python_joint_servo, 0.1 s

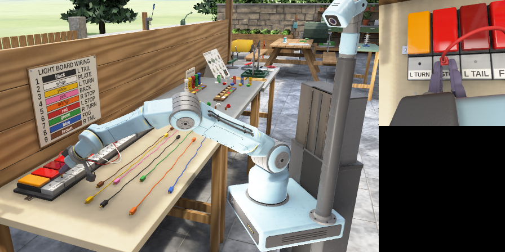R joints -14 54 -38 72 22 21 1, 809 -120 908, 63 -35 -69, -46 -89 3, 12. Torso joints 427. Base. Camera 631 1047 1460, -23 -91 -33, -97 24 0
arm.servo_j([-0.253, 0.950, -0.668, 1.256, 0.384, 0.372, 0.012])
arm.gripper.move(0.012)
torso.move(0.427)
base.move(0.000, 0.000, 0.000)

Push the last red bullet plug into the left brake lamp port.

arm.servo_j([-0.249, 0.964, -0.657, 1.263, 0.394, 0.346, 0.017])
arm.gripper.move(0.000)
